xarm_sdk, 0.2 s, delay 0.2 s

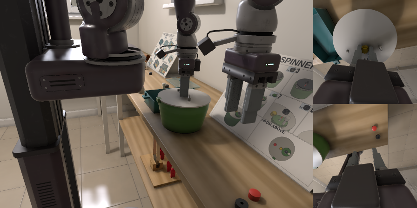R 293 -322 191, 1 0 -100, -4 -100 0, 45. L 313 -19 128, 0 0 -100, -39 -92 0, 21. Base. Camera 9 -627 364, 29 87 -39, 95 -31 2
right.set_servo_cartesian([293.0, -321.8, 190.8, 179.9, -0.3, -2.4])
right.set_gripper_position(408)
left.set_servo_cartesian([313.3, -19.1, 127.9, 179.9, -0.2, -22.9])
left.set_gripper_position(194)
base.move(0.0, 0.0, 0.0)

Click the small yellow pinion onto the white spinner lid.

right.set_servo_cartesian([292.9, -321.8, 190.8, 179.9, -0.3, -2.4])
left.set_servo_cartesian([313.9, -19.8, 124.6, 179.9, -0.2, -22.9])
left.set_gripper_position(330)
base.move(0.2, -0.1, 0.0)
